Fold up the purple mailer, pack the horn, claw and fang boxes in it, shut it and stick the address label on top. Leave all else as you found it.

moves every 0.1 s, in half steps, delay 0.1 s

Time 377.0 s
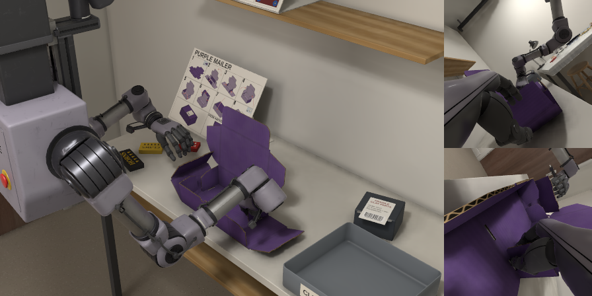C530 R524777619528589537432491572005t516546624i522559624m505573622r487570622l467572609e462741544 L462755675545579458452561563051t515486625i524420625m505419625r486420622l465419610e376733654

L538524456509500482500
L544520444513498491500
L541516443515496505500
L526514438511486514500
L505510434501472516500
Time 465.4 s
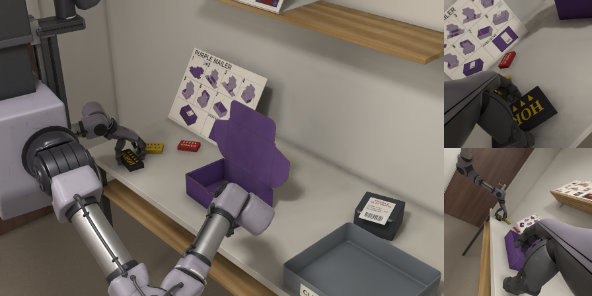C530 R500733556488591539473459587057t515511624i524583625m505583625r486583622l464584609e466713455 L417777709500600500414500448066t515494625i524412626m505412625r486413621l464413610e328731652

Lt500496500i500504500m500505500r500505500l501504500
Lt500496500i500504500m500505500r500505500l501505500
Lt500496500i500504500m500505500r500505500
Lt500496500i500505500m500505500r500505500l501504500
Lt500501500i500505500m500501500r500500501l501504500
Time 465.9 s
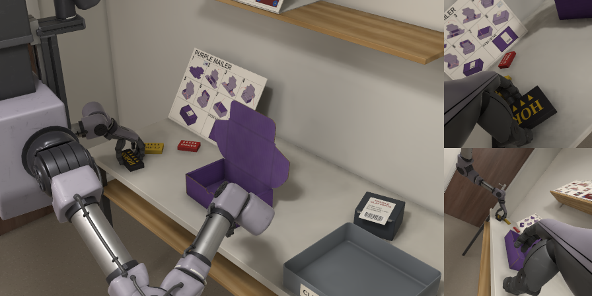C530 R500733556488591539473459587057t515511624i524583625m505583625r486583622l464584609e466713455 L417777709500600500414500448054t515488625i524418626m505420625r486420622l465421609e328731652

Li500505500m500499500r500499500l501504500
Lt500497500i500501500m500501500r500501500l501503500
Lt501486499i500504499m500504499
Lt501478497i499508499m500506499r500503500
Lt501477496i499511498m500507498r500503499
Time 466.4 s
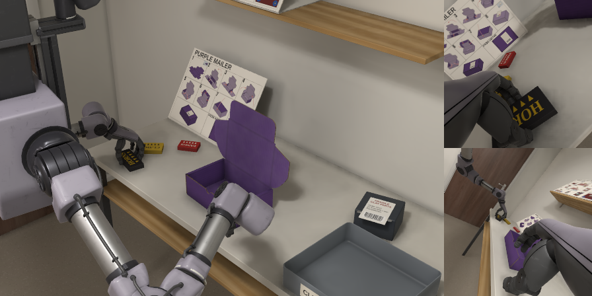C530 R500733556488591539473459587057t515511624i524583625m505583625r486583622l464584609e466713455 L417777709500600500414500448050t515487625i523421625m505421625r486421622l466426609e328731652

Lt501478496i499513498m500509498r500504499l500501500
Ll500502500
hold
Lt502478496
L500486500
L500462500
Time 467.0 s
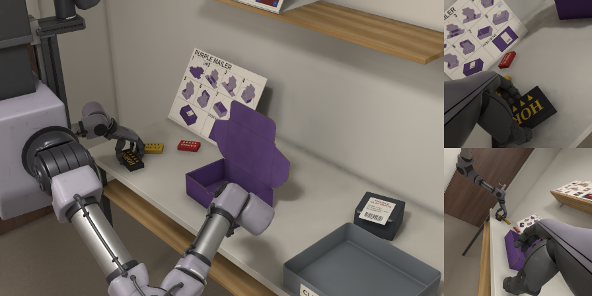C530 R500733556488591539473459587057t515511624i524583625m505583625r486583622l464584609e466713455 L417777709500600500414500448049t515486624i523422625m505422625r486422621l467428609e328731652

L504432499
L512410498500506500500
L540410488500518500500
L576424474500534500500
L607450462500544500500
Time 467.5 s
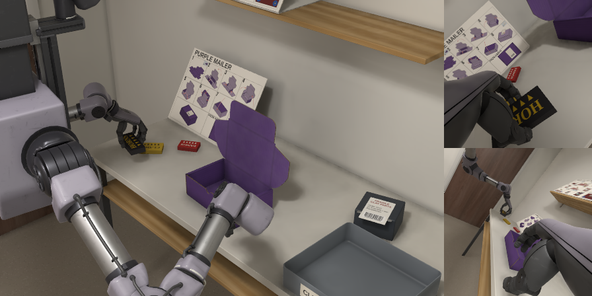C530 R500733557488591539473459587057t515511624i524583625m505583625r486583622l464584609e466713455 L422758707500600500410500456049t515486624i523422625m505422625r486422621l467428609e326723660

L623468454500552500500
L631478451500556500500
L628482449500556500500
L625484442500558500500
L615488434500556500500
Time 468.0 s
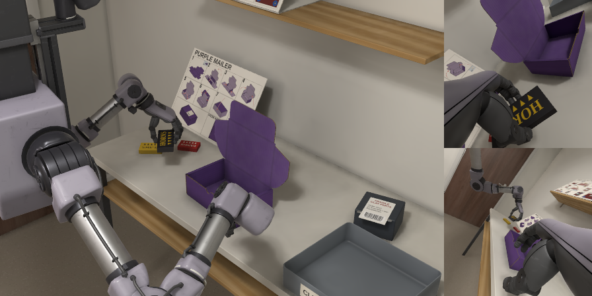C530 R500733556488591539472459587057t515511624i524583625m505583625r486583622l464584609e466713455 L454751695500600500400500502049t515486624i523422625m505422625r486422621l467428609e369737653

L606492421500556500500
L597498413500552500500
L588502409500550500500
L583502406500550500500
L583502406500550500500
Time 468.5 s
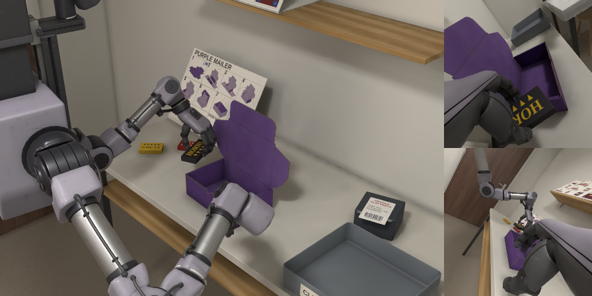C530 R500733556488591539472459587057t515511624i524583625m505583625r486583622l464584609e466713455 L480750673500600500413500549049t515486624i523422625m505422625r486422621l467428609e403732640

L584504403500550500500
L573520416500544500500
L552544436500532498500
L528568466500518498500
L510584488
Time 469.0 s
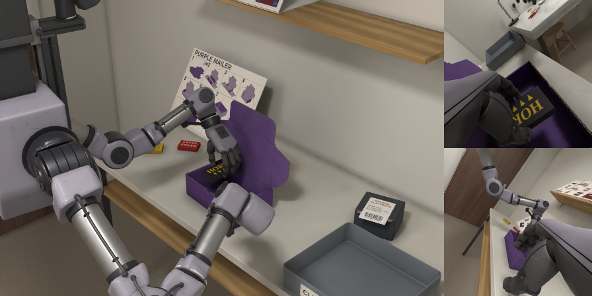C530 R500733556488591539472459587057t515511624i524583625m505583625r486583622l464584609e466713455 L498758652500600499438500578049t515486624i523422625m505422625r486422621l467428609e422721628

L502580498
L498566502t500478496
L498550502
L500538502
L500526500502500500500
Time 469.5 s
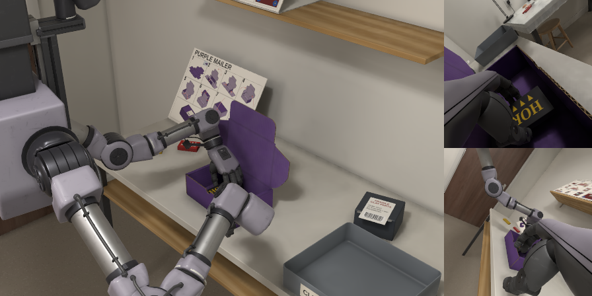C530 R500733556488591539472459587057t515511624i524583625m505583625r486583622l464584609e466713455 L499774652500600499438500578049t514486624i523422625m505422625r486422621l467428609e421722628

hold
hold
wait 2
L500498500t501489499i500506500m500504500r500502500
L500494500t500499500i500501500m500501500r500501500
L500486500t500501500i500499500m500499500r500499500l500499500
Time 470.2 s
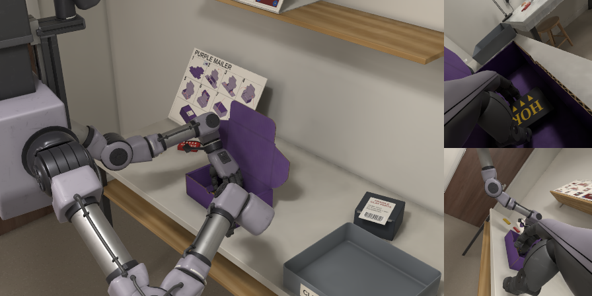C530 R500733556488591539473459587057t515511624i524583625m505583625r486583622l464584609e466713455 L499776652500600500438500578049t514487624i523422625m505422625r486422621l467428609e421723628

L500478500
L500460500t500499500i500499500m500499500r500498500l500498500
L500440502t500500499i500499500m500499500l500498500
L497416505500496500500t500504500i501495500m500495500r500495500l499495500
L491404514500488500500t501508500i501492500m500492500r499492500l498489500
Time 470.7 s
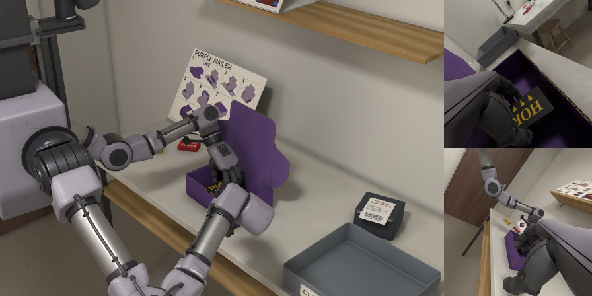C530 R500733556488591539473459587057t515511624i524583625m505583625r486583622l464584609e466713455 L498767652500600500438500578054t514489624i523420626m505420626r486420622l466426610e421723627

L469424537498468500500t501509500i501490500m500490500r499490500l497487500
L446454564498448500500t501509500i501490500m500489500r499489500l497488499
L430482577498438502500t500509500i501490500m500489500r499489500l498491497
L428492580500434502500t500508500i501492500m500491500r499492500l498491496
L432496579500434500500l498493497
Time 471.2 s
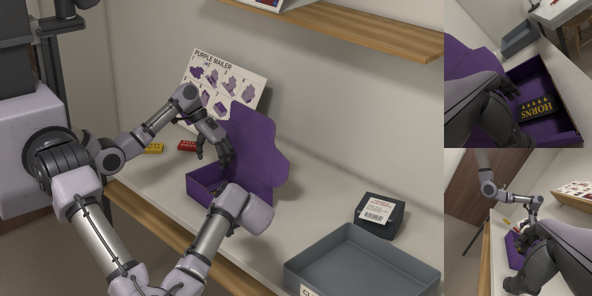C530 R500733556487591539473459587057t515511624i524583625m505583625r486583622l464584609e466713455 L489751663501600500416500554081t515502624i525405626m505405626r485405622l463410609e412729631

L432496579500434500500i500498500r500498500
L431496581500434500500
L433496581500432500500
L433500581500432500500
L435502581500432502500
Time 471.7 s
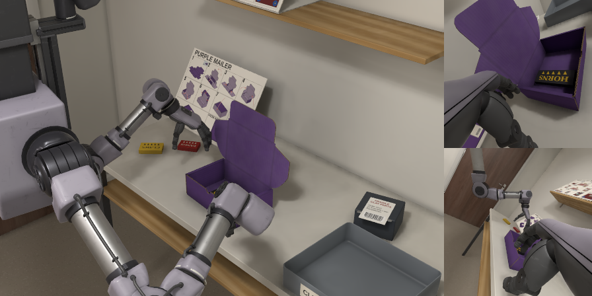C530 R500733556488591539473459587057t515511624i524583625m505583625r486583622l464584609e466713455 L471750684501600500400501497091t515507624i525400626m505400626r484400622l462405607e394738638

L436506578500434502500
L440508576500436500500
L438512578500436500500
L437512580500434502500
L439514580500432502500
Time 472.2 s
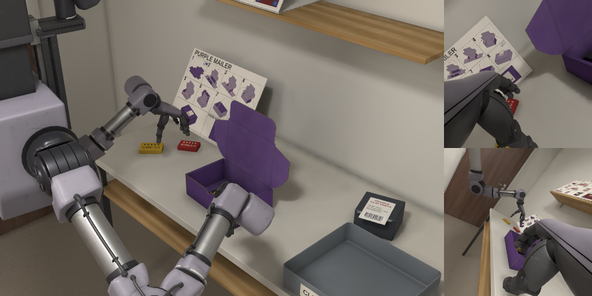C530 R500733556488591539473459587057t515511624i524583625m505583625r486583622l464584609e466713455 L455751704501600499419500441091t515507624i525400626m505400626r484400622l462405607e380740644

L438514578502432502500
L438516578502434502500
L440514576500436502500
L450512565500444500500
L463510548502458500500
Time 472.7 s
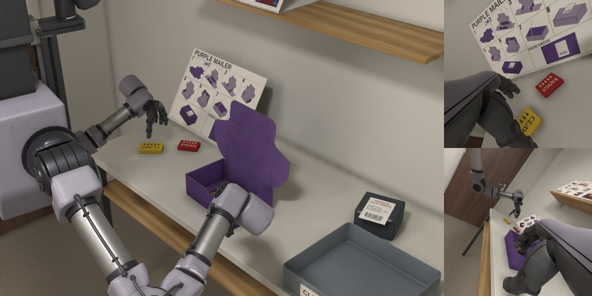C530 R500733556488591539473459587057t515511624i524583625m505583625r486583622l464584609e466713455 L439754725500600499467500406091t515507624i525400626m505400626r484400622l462405607e375737651

L479508527500476502500
L494502509500492502500
hold
hold
L500502498
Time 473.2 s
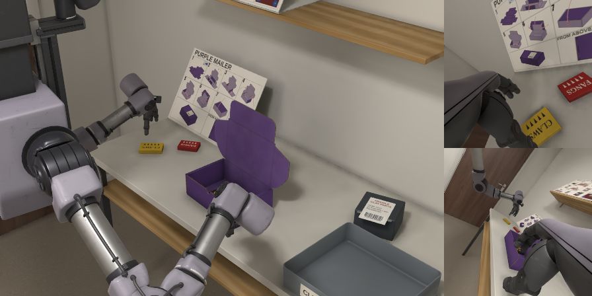C530 R500733556488591539472459587057t515511624i524583625m505583625r486583622l464584609e466713455 L434755732500600500486500401091t515507624i525400626m505400626r484400622l462405607e375736653

hold
hold
L500502498
hold
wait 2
L504522499500496500500t500497500i500501500m500501500r500501500l501502501
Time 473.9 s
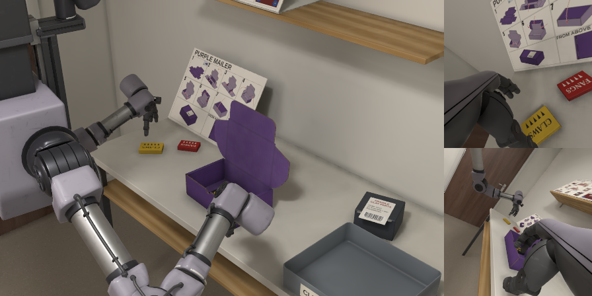C530 R500733556488591539473459587057t515511624i524583625m505583625r486583622l464584609e466713455 L433756731500600500486500401091t515507624i525400626m505400626r484400622l462405607e375736653

L505544497500492500500t500494500i500505500m500504500r500505500l501505502
L505560495500488500500t500491500i499508500m500508500r501508500
L504560497500488500500t500495500i499509500m500510500r500505500l501504501
L504556499t500494500i500504500m500504500r500505500l501503501
L502550500500496500500i500503500m500504500r500504500
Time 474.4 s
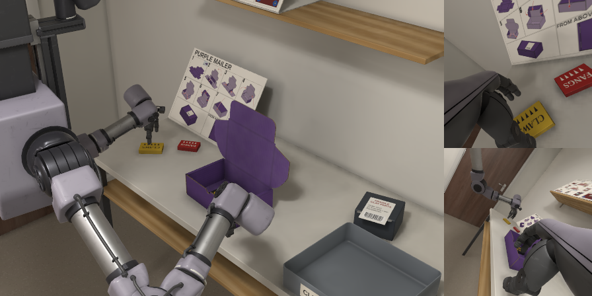C530 R500733556488591539472459587057t515511624i524583625m505583625r486583622l464584609e466713455 L434766731500600500493500400075t515498624i525409626m505408626r485407622l463410609e377738649

L500544500t500490500i500503500m500501499r500504500
L500538500t500499500i500500499m500501500r500501500
L500524500i500500499m500501500r500501500
hold
hold
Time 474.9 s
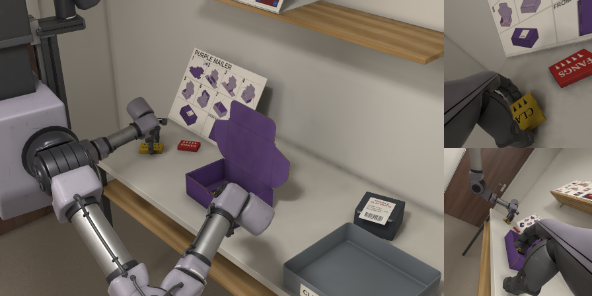C530 R500733556488591539472459587057t515511624i524583625m505583625r486583622l464584609e466713455 L435777731500600499495500400067t515493624i524411625m505411625r485411622l463412609e378739647

Li500500501
hold
hold
L498498500
hold
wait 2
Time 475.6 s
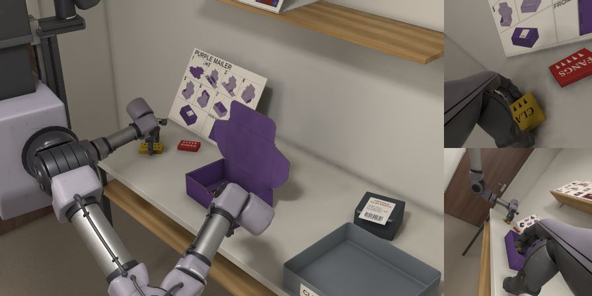C530 R500733556488591539473459587057t515511624i524583625m505583625r486583622l464584609e466713455 L434777731500600500495500400067t515494624i524412626m505412625r485411622l463412609e378739647

Lt500496500i500502500m500503500r500503500l501504500
Lt500495500i500504500m500505500r500505500l501505500
Lt500495500m500505500r500505500l501504500
Lt500495500i500504500m500505500r500505500l501504500
Lt500496500i500504500m500505500r500505500l501505500
Lt500496500i500504500m500505500r500505500
Lt500501500i500504500m500502500r500505500l501504500
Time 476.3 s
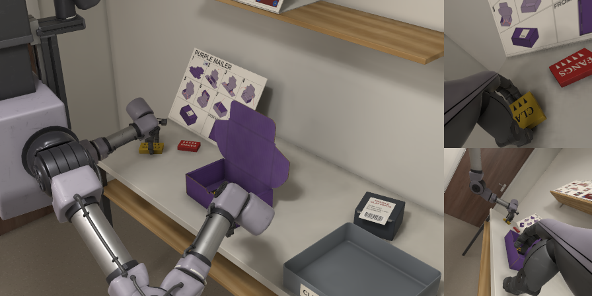C530 R500733556488591539472459587057t515511624i524583625m505583625r486583622l464584609e466713455 L434777731500600500495500400054t515488624i524417626m505419625r486419622l465420609e378739647

Li500505500m500499500r500500499l501504500
Li500505500m500499500r500499500l501504500
Li500501500m500501500r500501500
Lt500490499i500503499m500503499r500501500
Lt501481498i499507499m500505499r500502500
Lt501477497i499511498m500506499r500503500
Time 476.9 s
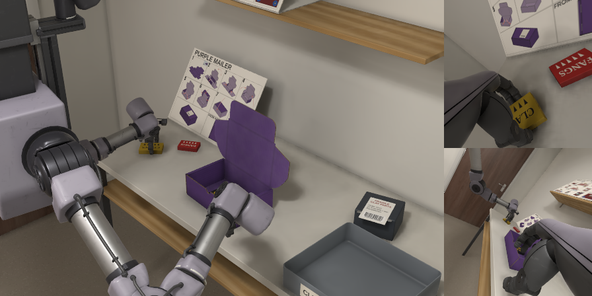C530 R500733556488591539473459587057t515511624i524583625m505583625r486583622l464584609e466713455 L434777731500600500495500400051t515488624i523422625m505421625r486421622l466426609e378739647

Li499512498
Lt502478497i499514498m500508499l500502500
Lt502478496r500504499
Li499513498
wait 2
L500474500
L502444500
L507416494502508500500
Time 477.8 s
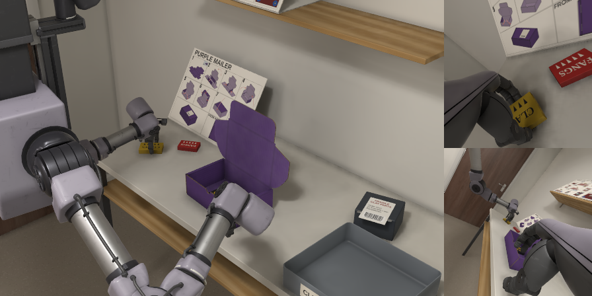C530 R500733556488591539473459587057t515511624i524583625m505583625r486583622l464584609e466713455 L434775731500600499495500400049t515486624i523422625m505422625r486422621l467428609e377739647

L515406483500518500500
L530416459500536500500
L545440442500552500500
L553466430498562500500
L557480427498566500500
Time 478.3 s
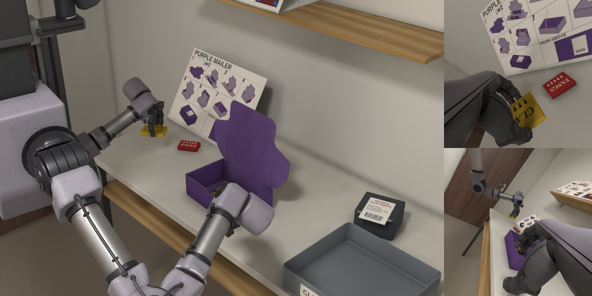C530 R500733557488591539472459587057t515511624i524583625m505583625r486583622l464584609e466713455 L440755723501600501472501404049t515486624i523422625m505422625r486422621l467428609e378738648

L557486427498568500500
L557490427500566500500
L556490425500566500500
L559490427498566500500
L559492429498566498500
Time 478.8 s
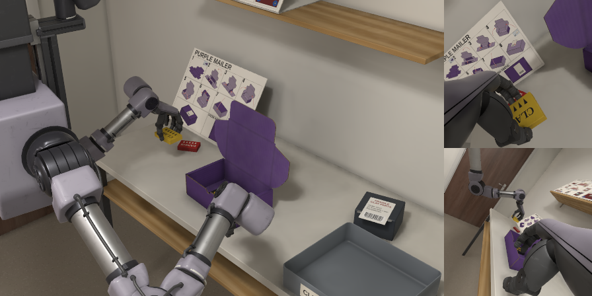C530 R500733556488591539472459587057t515511624i524583625m505583625r486583622l464584609e466713455 L456751702500600501419500441049t515486624i523422625m505422625r486422621l467428609e384740641

L561492426498566498500
L560496424498566500500
L562498424498566500500
L564500426500566498500
L563502426500564498500
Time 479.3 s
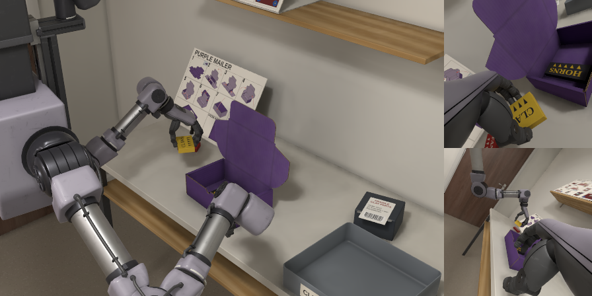C530 R500733556488591539472459587057t515511624i524583625m505583625r486583622l464584609e466713455 L472749683500600500400500496049t515486624i523422625m505422625r486422621l467428609e396737636

L566502423498566500500
L566502423498566500500
L564502426500564500500
L564504424500564500500
L561514428500562500500
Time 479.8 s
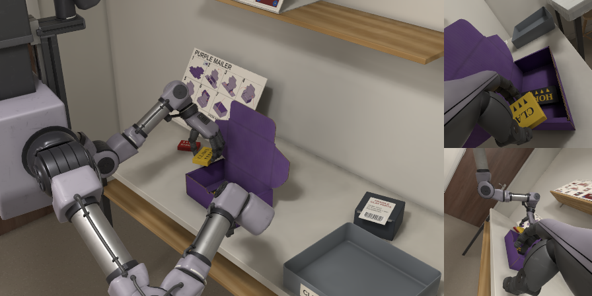C530 R500733557488591539472459587057t515511624i524583625m505583625r486583622l464584609e466713455 L487750665500600500412500548049t515486624i523422625m505422625r486422621l467428609e411730631

L554528436500556498500
L534554458498536498500
L516572480500516500500
L503572495500504500500
L500560498
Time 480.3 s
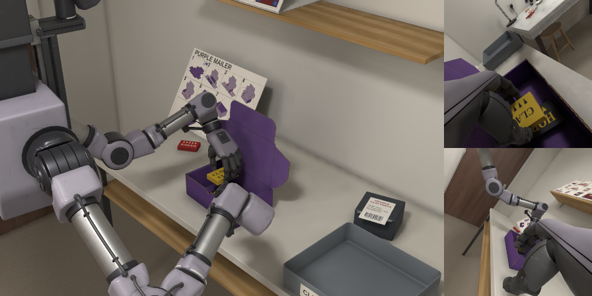C530 R500733556488591539472459587057t515511624i524583625m505583625r486583622l464584609e466713455 L498762652500600500438500579049t515486624i523422625m505422625r486422621l467428609e421722627

L500544502
L500532502
L500518502
hold
hold
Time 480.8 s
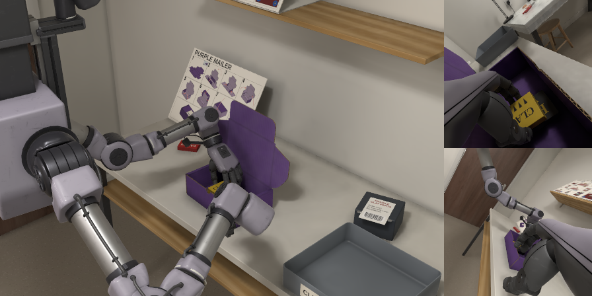C530 R500733556488591539473459587057t515511624i524583625m505583625r486583622l464584609e466713455 L498771652500600500438500578049t515486624i523422625m505422625r486422621l467428609e420723628

hold
L500496500t501489499i500506499m500504499r500501500
L500494500t501500500i500501500m500501500r500501500
L500488500t500501500i500499500m500499500r500499500l500499500
L500478500
L500458500t499499500i500499500m500498500r500498500l500498500
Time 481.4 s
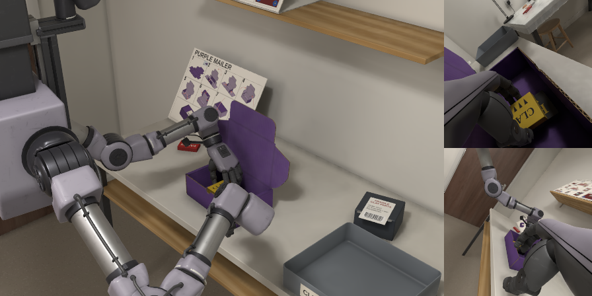C530 R500733556488591539473459587057t515511624i524583625m505583625r486583622l464584609e466713455 L498770652500600500438500578052t516489624i523421625m505422625r486422621l467428609e420723628

L498440502500498500500t499500500i500499500r500498500l500498500
L487424517500488500500t500504500i500495500m500495500r500495500l499495500
L470420535500474500500t500507500i501492500m500492500r499492500l498489500
L450446557500454502500t500509500i501490500m500490500r499490500l497487500
L436476574498440502500t500509500i501490500m500490500r499489500l498488499
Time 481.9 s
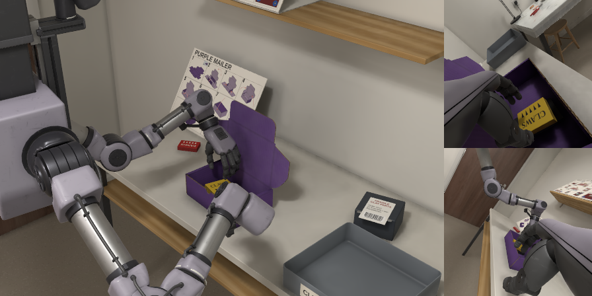C530 R500733556488591539472459587057t515511624i524583625m505583625r486583622l464584609e466713455 L496754655501600500431500572062t515492625i524416626m505415626r486416621l465421610e419724628

L427494584498434500500t500508500i501491500m500491500r499490500l498492498
L424494589500432500500l499493497
L428494586500432500500
L433496583500432500500
L442498585500432500500
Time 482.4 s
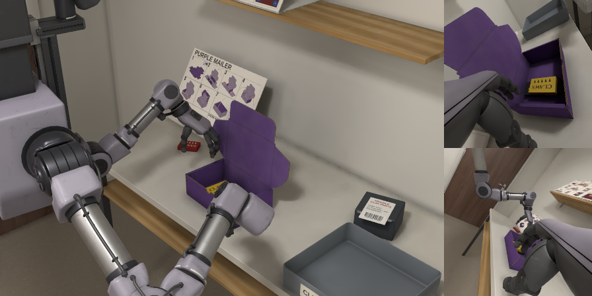C530 R500733556488591539473459587057t515511624i524583625m505583625r486583622l464584609e466713455 L478750676500600500403500523085t515503625i525403626m505403626r485402622l462407608e401735636

L452500585500434502500
L467504586500432502500
L479508586500432500500
L489510588500432500500
L498512588502434502500
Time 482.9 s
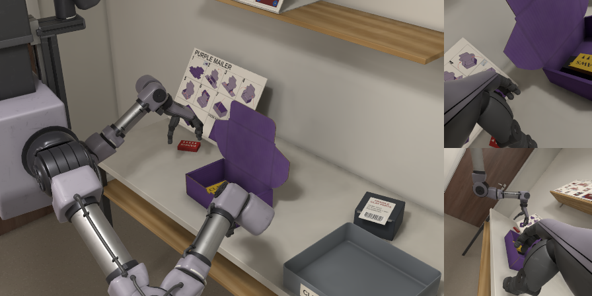C530 R500733556488591539473459587057t515511624i524583625m505583625r486583622l464584609e466713455 L467750699500600499407500462085t515504625i525403626m505403626r485402622l462407608e390737642

L507512586502434502500
L512516587502432502500
L512514587502432502500
L511514585502434502500
L511512573502442500500
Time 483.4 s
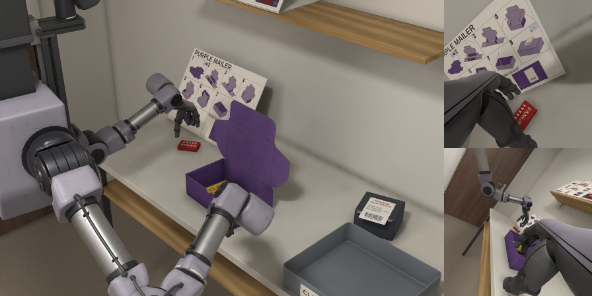C530 R500733556488591539473459587057t515511624i524583625m505583625r486583622l464584609e466713455 L467754722500600499446499416085t515504625i525403626m505403626r485402622l462407608e399730647

L510510557502454500500
L507508533502474502500
hold
hold
hold
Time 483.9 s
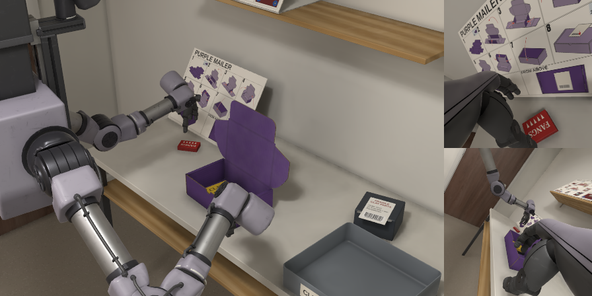C530 R500733557488591539472459587057t515511624i524583625m505583625r486583622l464584609e466713455 L469755735500600500476500403085t515503625i525403626m505403626r485402622l462407608e408720652

L502500500500500500500
hold
L500512500t500497500i500503500m500503500r500504500l501504502
L500532498t500494500i499507500m500507500r501507500l501506502
L498552498500502500500t500491500i499509500m500509500r501510500
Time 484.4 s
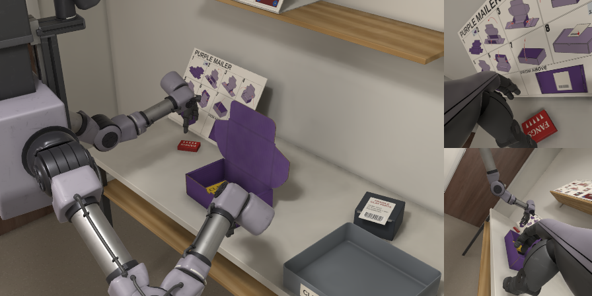C530 R500733556488591539473459587057t515511624i524583625m505583625r486583622l464584609e466713455 L469756734500600500476500403083t515503625i525404626m505404626r485403622l463408608e408720651

L500560498t500496500i500504500m500505500r500505500l501503500
L500558500t500497500i500504500m500504500r500504500
L500552500t500501500i500499500m500500499
L500546500t501489500i500505500m500503499r500502500
L500542500t500500499i500501500m500501500
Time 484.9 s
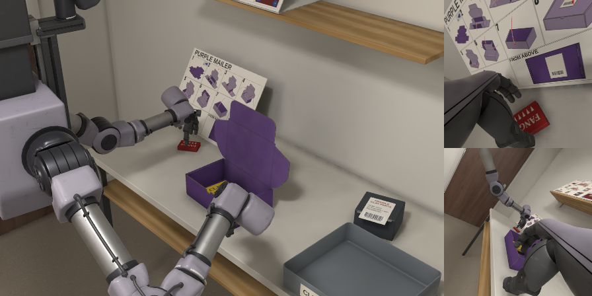C530 R500733556488591539472459587057t515511624i524583625m505583625r486583622l464584609e466713455 L469770734500600500475500403067t515495625i524413626m505413625r486413622l464414609e408721650

L500530500t500499500i500501500
L500514500
L500504500
hold
hold
Lt500498500i500503500m500503500r500504500l501505500
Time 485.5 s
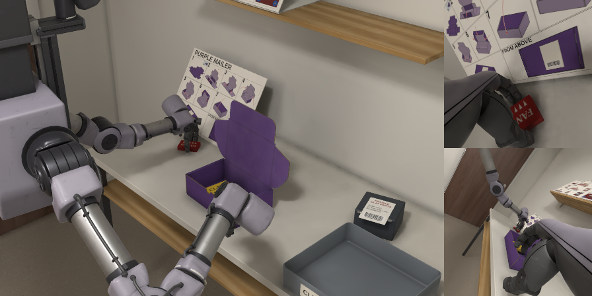C530 R500733556488591539473459587057t515511624i524583625m505583625r486583622l464584609e466713455 L469777734500600500475500403063t515492625i524414626m505414625r486414622l464414609e408721650

Lt500497500i500504500m500505500r500505500l501506500
Lt500497500i500504500m500505500r500505500l501506500
Lt500496500i500505500m500505500r500505500l501506500
Li500505500m500505500r500505500l501506500
Lt500496500i500505500m500505500r500505500l501506500
Lt500496500i500505500m500505500r500505500l501505500
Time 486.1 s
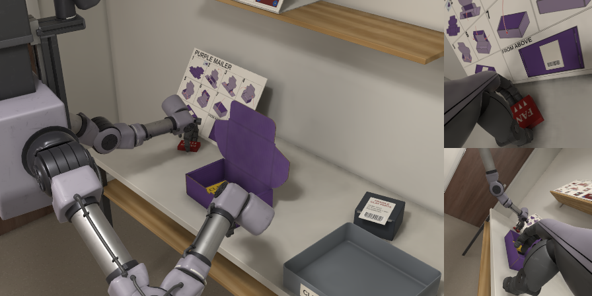C530 R500733556488591539473459587057t515511624i524583625m505583625r486583622l464584609e466713455 L469777734500600500475500403052t515488625i523421626m505421625r486421622l466424609e408721650

Lt500496500i499505500m500505500r500505500l501505500
Lt500501500i500502500m500501500r500501500l501505500
Lt500491499i500503499m500501499r500501500l500500501
Lt501482497i500507498m500503499r500501500l500499500
Lt501476496i499510498m500505499r500503500
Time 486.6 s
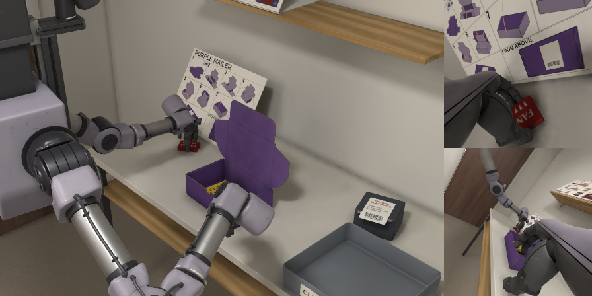C530 R500733556488591539473459587057t515511624i524583625m505583625r486583622l464584609e466713455 L469777734500600500475500403047t515487625i523425626m505425625r487425622l467431609e408721650

Lt501478496i499511498r500503499
Lt501478496i499513498m500508499r500504499l500501500
Lm500508498
hold
Lt501477496
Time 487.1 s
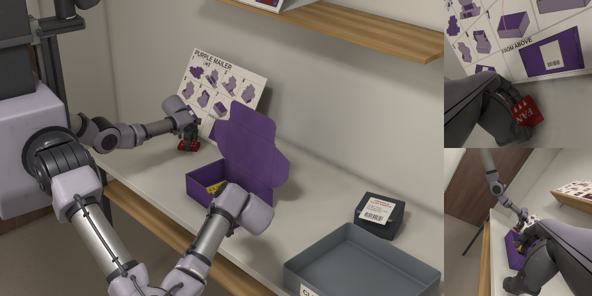C530 R500733556488591539473459587057t515511624i524583625m505583625r486583622l464584609e466713455 L469777734500600500475500403044t515485624i523426625m505425625r487425622l467431609e408721650

L500486500
L500462500
L499434496500504500500
L498412488500510500500
L496410468500526500500
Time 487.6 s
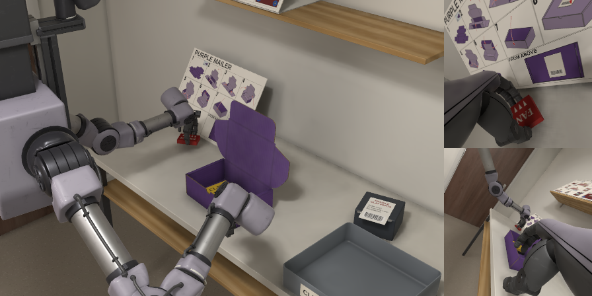C530 R500733556488591539472459587057t515511624i524583625m505583625r486583622l464584609e466713455 L469767733500600500474500404044t515485625i523426625m505426625r487425622l467431609e407722650

L494426442498544500500
L492452422498558502500
L491472414498564502500
L492484412498566500500
L492488412498566500500
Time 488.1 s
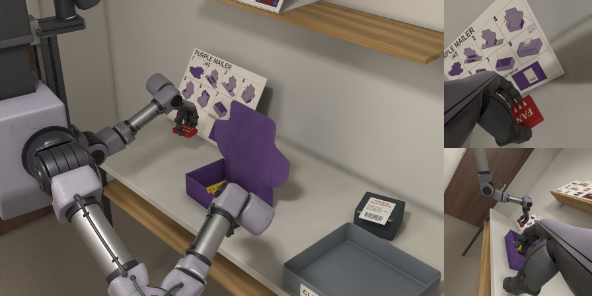C530 R500733556488591539473459587057t515511624i524583625m505583625r486583622l464584609e466713455 L467752714500600501431500428044t515485625i523426625m505426625r487425622l467431609e396733645

L495488413498566500500
L501490414498566500500
L510492416498566500500
L520494416498566500500
L532496416498564500500t503477496
